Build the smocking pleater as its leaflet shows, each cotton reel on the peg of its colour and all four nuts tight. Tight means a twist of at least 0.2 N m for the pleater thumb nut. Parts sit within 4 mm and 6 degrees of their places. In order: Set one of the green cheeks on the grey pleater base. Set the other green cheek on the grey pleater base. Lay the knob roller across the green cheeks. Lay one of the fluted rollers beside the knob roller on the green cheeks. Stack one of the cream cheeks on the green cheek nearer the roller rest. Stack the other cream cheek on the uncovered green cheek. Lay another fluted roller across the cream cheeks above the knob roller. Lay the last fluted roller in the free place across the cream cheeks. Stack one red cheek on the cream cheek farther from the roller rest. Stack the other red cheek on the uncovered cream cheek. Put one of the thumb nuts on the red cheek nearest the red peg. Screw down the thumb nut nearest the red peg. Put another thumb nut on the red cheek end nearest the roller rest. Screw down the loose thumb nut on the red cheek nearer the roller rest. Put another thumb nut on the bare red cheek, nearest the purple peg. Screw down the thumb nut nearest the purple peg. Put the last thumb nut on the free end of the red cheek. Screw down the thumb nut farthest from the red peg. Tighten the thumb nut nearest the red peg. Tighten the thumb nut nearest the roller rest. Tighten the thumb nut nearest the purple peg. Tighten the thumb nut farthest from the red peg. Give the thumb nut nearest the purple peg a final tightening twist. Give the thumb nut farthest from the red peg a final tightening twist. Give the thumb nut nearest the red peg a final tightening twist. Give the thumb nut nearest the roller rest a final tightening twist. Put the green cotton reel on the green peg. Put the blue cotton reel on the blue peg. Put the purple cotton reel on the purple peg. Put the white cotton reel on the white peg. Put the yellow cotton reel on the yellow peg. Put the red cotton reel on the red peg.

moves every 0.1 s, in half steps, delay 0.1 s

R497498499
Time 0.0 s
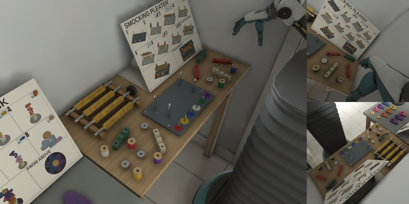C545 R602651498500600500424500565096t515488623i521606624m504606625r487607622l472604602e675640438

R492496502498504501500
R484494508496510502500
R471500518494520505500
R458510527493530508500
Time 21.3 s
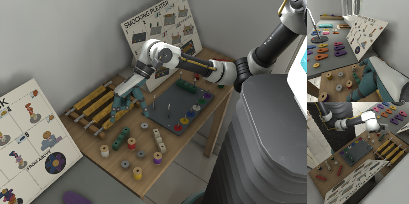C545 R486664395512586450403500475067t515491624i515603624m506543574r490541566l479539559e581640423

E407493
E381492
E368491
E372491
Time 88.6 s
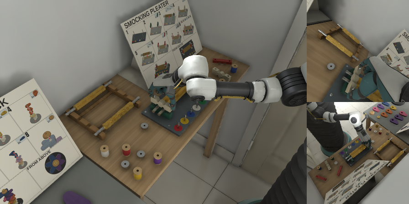C545 R513676426501600502419500559059t516496625i514595625m506545563r490543556l478542551e613636405

R503508498
R502508499
R502508499
R502506499
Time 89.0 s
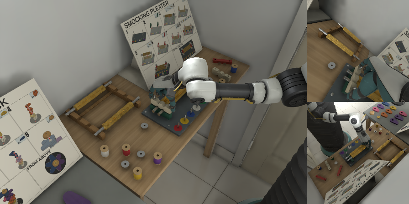C545 R513679426501600502419500559059t516496625i514595625m506545563r490543556l478542551e613636405

Rt500523501
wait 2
Rt500511501i501489501
Rt500499500i500499500
Rt500498500i500502500
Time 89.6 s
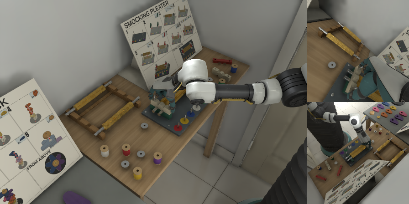C545 R513680426501600502419500559060t516496624i515597625m506545563r490543556l478542551e613636404

Rt500496500i500504500
Rt500495499i500507499m500499503r500499502l500499501
Rt500495499m500499507r500497503l500500503
Rt500498500i501502500m500498507r500498506l500499504
Rm500500506r500499504
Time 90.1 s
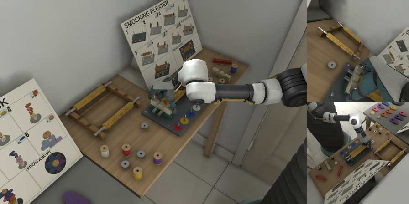C545 R513680426501600502419500559069t516490624i514604624m506544566r490541558l478541552e613636404

Rm500500505l501497504
Rt499500500r500500502l501498503
Rr500500502l501499503
Rm500500501r500500502
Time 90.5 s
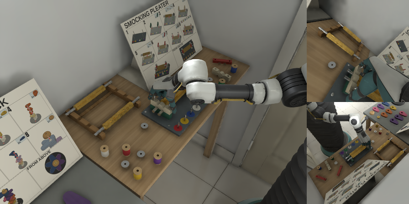C545 R513680426501600502419500559068t515489623i515602625m506543573r490540563l479539558e613636404

Rr500500502
Rr500500502l500500501
Rr500500502
R502494499t500498500i500503499
R502478499
R502460499
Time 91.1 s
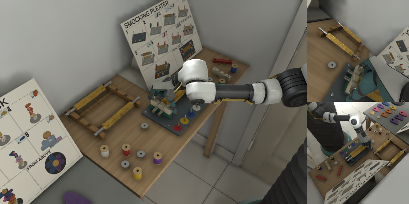C545 R513680426501600502419500559070t515488623i515604624m506543574r490540566l479539560e613636404

R504442500
R510434506502500499500
R533440525508502493500
R554454547515504489500
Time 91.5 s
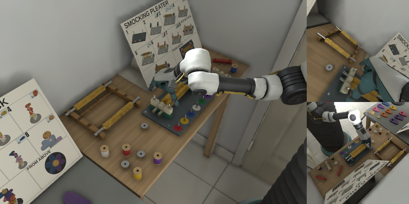C545 R514669427501600503419499559072t515487623i515605624m506543574r490540566l479539560e613635406

R575474563519504485500
R579486570522504483500
R582498573521504481500
R582504571522504483500
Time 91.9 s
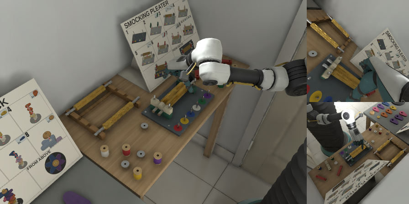C545 R529665441512598516421500562072t515488623i515605624m506543574r490540566l479539560e620635416

R582508573522506483500
R582512571522506483500
R582512571521504481500
R581516571521504481500
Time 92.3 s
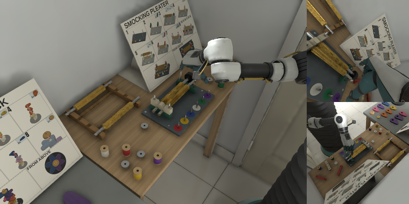C545 R545667456524593529423499564072t515488623i515605624m506543574r490540566l479539560e631633427

R581518571520504482500
R580520572520506482500
R580520572521506481500
R579522570521506481500
